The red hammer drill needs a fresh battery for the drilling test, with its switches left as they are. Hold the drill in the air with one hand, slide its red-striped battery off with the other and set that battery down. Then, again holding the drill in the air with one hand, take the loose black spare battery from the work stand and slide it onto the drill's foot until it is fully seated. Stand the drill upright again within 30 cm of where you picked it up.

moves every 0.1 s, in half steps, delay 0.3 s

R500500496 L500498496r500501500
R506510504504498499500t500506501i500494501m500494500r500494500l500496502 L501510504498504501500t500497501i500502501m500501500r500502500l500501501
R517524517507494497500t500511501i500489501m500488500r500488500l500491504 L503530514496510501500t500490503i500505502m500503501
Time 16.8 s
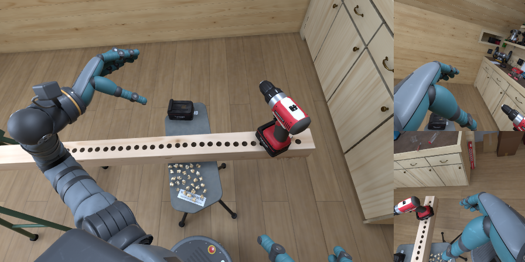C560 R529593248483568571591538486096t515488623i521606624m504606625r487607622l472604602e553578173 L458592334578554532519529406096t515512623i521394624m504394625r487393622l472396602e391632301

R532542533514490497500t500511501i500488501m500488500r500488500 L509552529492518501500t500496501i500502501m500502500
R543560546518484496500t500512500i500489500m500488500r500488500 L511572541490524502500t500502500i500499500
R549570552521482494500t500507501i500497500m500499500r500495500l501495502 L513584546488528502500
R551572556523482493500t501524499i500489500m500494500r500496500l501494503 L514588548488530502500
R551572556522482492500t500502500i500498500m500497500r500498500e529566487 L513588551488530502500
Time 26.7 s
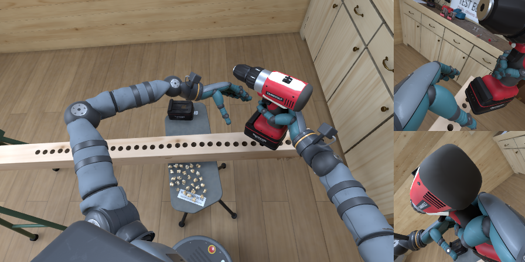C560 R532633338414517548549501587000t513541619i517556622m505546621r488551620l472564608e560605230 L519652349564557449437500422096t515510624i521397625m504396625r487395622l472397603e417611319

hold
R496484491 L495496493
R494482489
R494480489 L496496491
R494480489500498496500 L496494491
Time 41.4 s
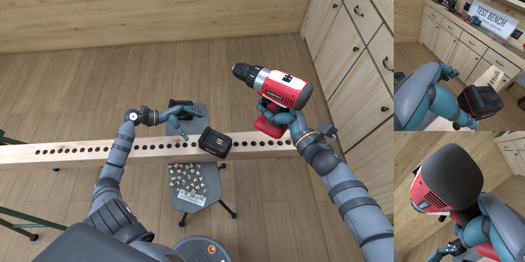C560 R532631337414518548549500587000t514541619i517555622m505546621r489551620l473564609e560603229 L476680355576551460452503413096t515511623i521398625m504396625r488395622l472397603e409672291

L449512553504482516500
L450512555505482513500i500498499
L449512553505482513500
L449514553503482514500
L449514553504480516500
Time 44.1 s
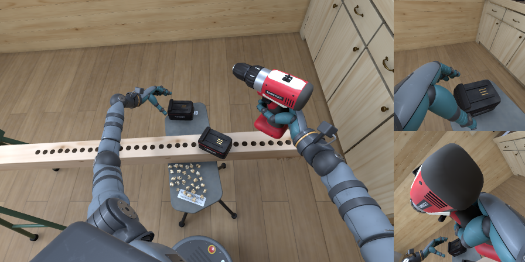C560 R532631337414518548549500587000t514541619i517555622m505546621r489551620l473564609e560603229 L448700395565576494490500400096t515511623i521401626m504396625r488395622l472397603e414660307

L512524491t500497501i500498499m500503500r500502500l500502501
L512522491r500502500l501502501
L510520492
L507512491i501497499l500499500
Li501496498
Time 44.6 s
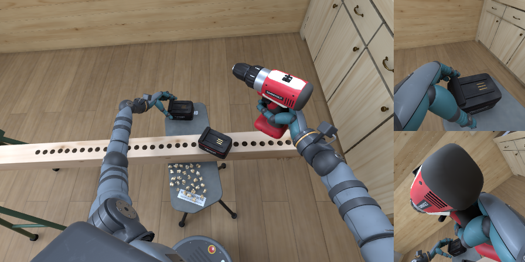C560 R532631337414519548549500587000t514541619i517555622m505546621r489551620l473564609e560603229 L451709395565576494491500400093t515508624i520402626m504398625r488397622l472399604e419662307

hold
Lt500498500i500494498m500503500r500503500l500501500
Lt500496500m500506500r500505500l500504502
L500496494i500496499r500505500l500502501
Lt500496500i500497499m500506500r500505500l500499500
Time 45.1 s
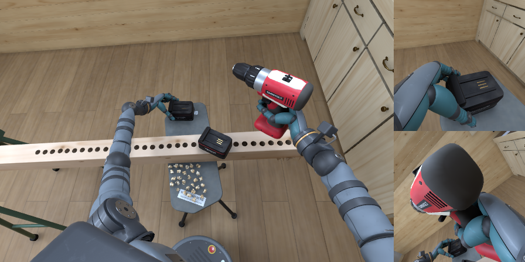C560 R532631337414518548549500587000t514541619i517555622m505546621r489551620l473564609e560603229 L452711394565576494490500400092t515507625i522400626m504399625r488399622l472399604e420663308

Lt500496500m500505500r500505500l500501500
Lt500496499m500505500r500505500
Lt500497499m500505500r500505500l500505502
Lt500496500m500505500r500505500l500505502
Lt499493500m500500501r500505500l500506502
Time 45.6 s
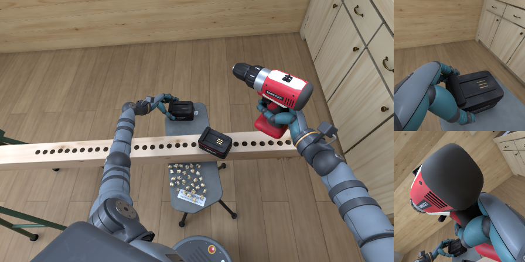C560 R532631337414518548549500587000t514541619i517555622m505546621r489551620l473564609e560603229 L452711394565576494490500400081t515500625i521398626m504408625r488407622l473403606e420663308

Lt500490501i500502501m500502500r500498500l499499500
Lt501471498i499512503m500508499
Lt503454491i499522503m500514498r499500500l499494498
Lt504450488i499524503m500518498r500509500
Lt504450487i499523502m500520497r500510500l501500500
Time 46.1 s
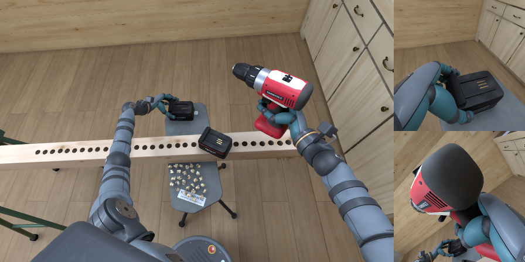C560 R532631337414518548549500587000t514541619i517555622m505546621r489551620l473564609e560603229 L452711394565576493490500400075t515495624i521402627m504408625r488408621l472409609e420663308

Lt503450486r501510500l500502501
hold
Li500519501
hold
hold
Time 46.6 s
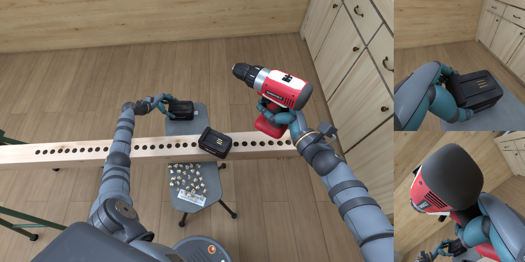C560 R532631337414518548548500587000t514541619i517555622m505546621r489551620l473564609e560603229 L452711394565576494490500400071t516494625i520407628m504410625r487410622l472408608e420663308

L500474496
L500450496
L499424496
L497410493
L497404493e475470507
L499408492e481468511
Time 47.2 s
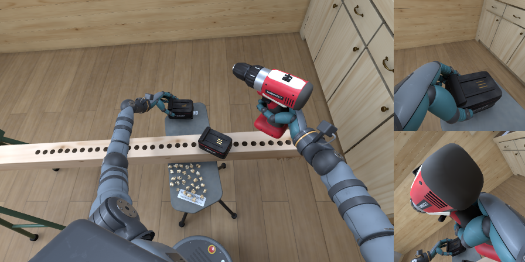C560 R532631338414519548549500587000t514541619i517555622m505546621r489551620l473564609e560603229 L453705395564576493490499400070t515493625i520407627m503409625r487409621l472409609e418663307

L504410492e488470513
L508414488499502496500e492470514
L519414482500508496500e495470515
L533418473501512497500
L549432460499516496500
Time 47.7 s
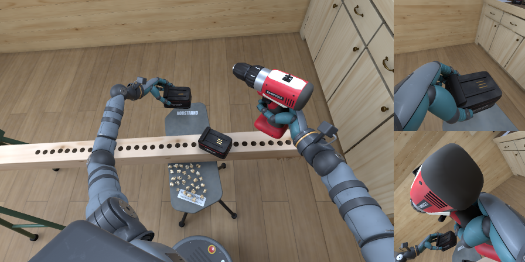C560 R532631337414518548549500587000t514541619i517555622m505546621r489551620l473564609e560603229 L453680394565576493490499401070t515493625i520407627m503409625r487409621l472409609e408655307

L561446452499520496500
L572464447499524496500
L576476446498526494500
L579484443496526495500
L579482443498526494500
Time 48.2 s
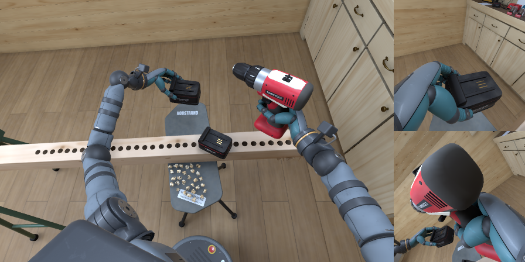C560 R532631337414518548549500587000t514541619i517555622m505546621r489551620l473564609e560603229 L468665384563575481473499404070t515493625i520407627m503409625r487409621l472409609e408651309

L579482443499526496500
L579484443497526497500
L577484443498526494500
L572484447498522494500
L566484449499518496500
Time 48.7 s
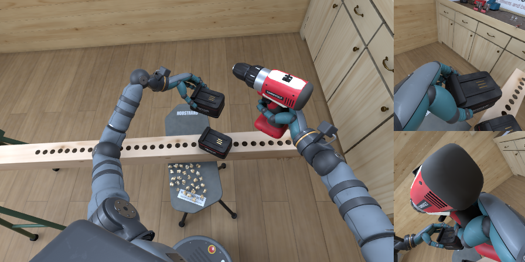C560 R532631337414519548549500587000t514541619i517555622m505546621r489551620l473564609e560603229 L491662369558573464450496414070t515493625i520407627m503409625r487409621l472409609e416652313

L561486452499512496500
L553488454499506498500
L546490457499502498500
L535490463t502450486i500517501m502520497r501510500
L527492471
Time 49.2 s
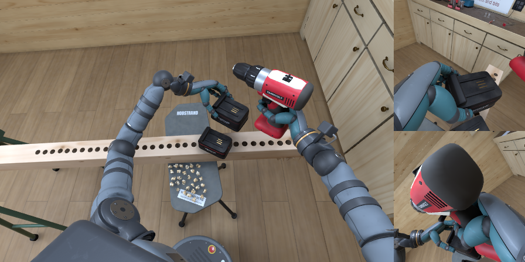C560 R532631337414519548549500587000t514541619i517555622m505546621r489551620l473564609e560603229 L509660356552572454437496422070t515493625i520407627m503409625r487409621l472409609e426655315

L515492484
hold
hold
hold
Rt505529484m500497498l501499500
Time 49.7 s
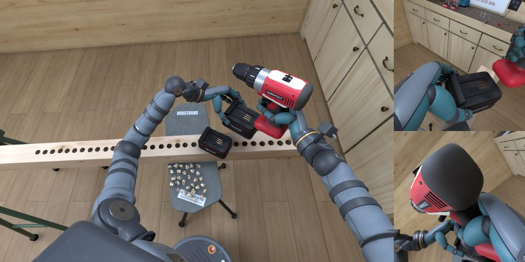C560 R532631337414519548549500587000t514541619i517555622m505546621r489551620l473564609e560603229 L516659350553572454437496422070t514493624i521408627m504409625r487409621l472409609e429656315

hold
L496494495
Lt505450486
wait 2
L512490487496502495500
L529484476493504492500
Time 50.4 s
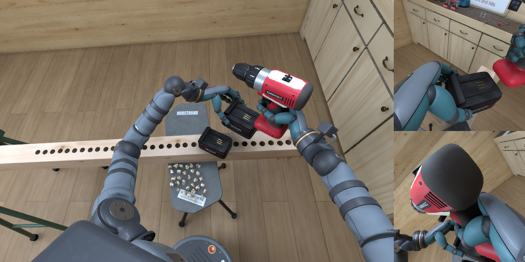C560 R532631337414519548549500587000t513541619i517555622m504546621r489551620l473564609e560603229 L516659350553572454437496422070t514493624i521408627m504409625r487409621l472409609e428656315

L539482468494504489500
L541482466495502491500
L540482464
L534482466
L529484470
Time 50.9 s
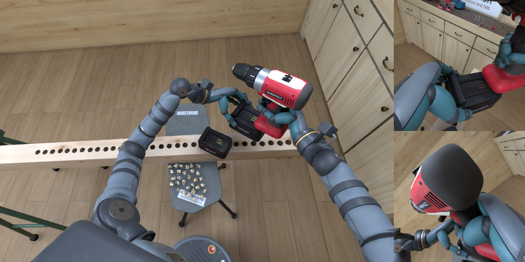C560 R532631337414518548549500587000t513541619i517555622m504546621r489551620l473564609e560603229 L524657345555566450435496424070t514493624i521408627m504409625r487409621l472409609e434658315

L523484476
L519488478
L518490478
L518490478
L519490478t506450486i499516501r500510501
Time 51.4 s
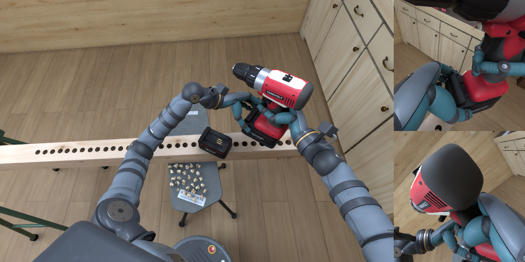C560 R532631337414519548549500587000t513541619i517555622m504546621r489551620l473564609e560603229 L532654338555566450435496424070t514493624i521408627m504409625r487409621l472409609e439658316

L526488471
L529488468
Rt507529484l499499500 L520488473t509451487r501510500
L507488485t507450486i501521502m501519498r502506500
L489488498
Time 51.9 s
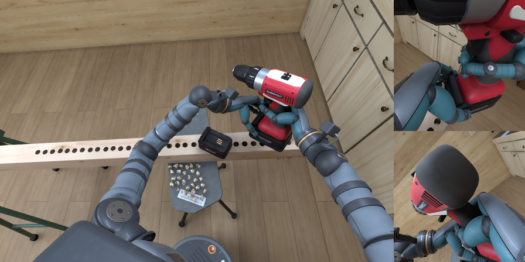C560 R534630337415520548549500587000t513541619i517556622m504547621r489549620l473563609e560601228 L538654334556566450436495423070t511492624i518407627m503408625r486408622l472409609e443659315

L473492512
L467494519
L467494521
L477494513502500499500
L488494507
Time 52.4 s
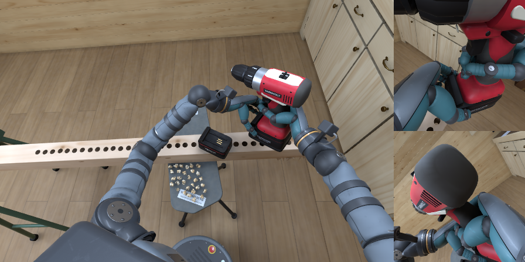C560 R531631337414519547548500588000t514541619i517556622m504546621r489550620l472563609e560602229 L534654337556565449435496424071t512493624i520405627m503408626r487407622l472409609e441659316

Rt505528485r500498499l500499500
hold
L493498503t502461492i499517501m501514498r501505500
L493496503501500502500t500486500i500506501m501505500r500502500
Lt500501500i500499500m500499500r500499500
